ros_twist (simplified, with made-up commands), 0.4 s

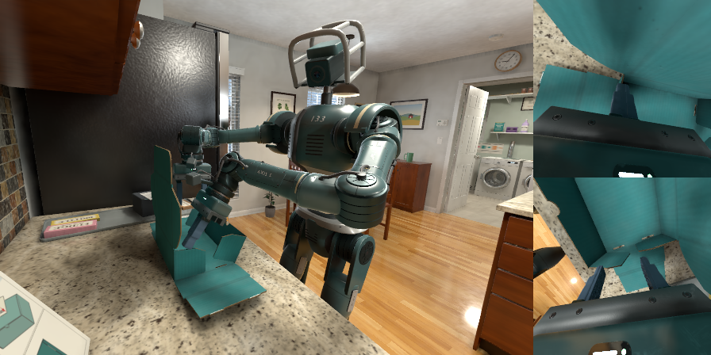R 462 -139 1033, 4 1 -100, 100 -8 4, 62. L 535 93 1003, 57 2 -82, 3 -100 0, 0. Base. Camera 672 625 1266, -54 -82 -19, -84 54 3

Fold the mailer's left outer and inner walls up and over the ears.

right_twist: {linear: {x: 0.003, y: -0.012, z: -0.002}, angular: {x: -0.01, y: -0.01, z: 0.20}}
right_gripper: {position: 0.062}
left_twist: {linear: {x: 0.000, y: 0.000, z: 0.000}, angular: {x: 0.00, y: 0.00, z: 0.00}}
left_gripper: {position: 0.001}
cmd_vel: {linear: {x: 0.000, y: 0.000}, angular: {z: 0.000}}
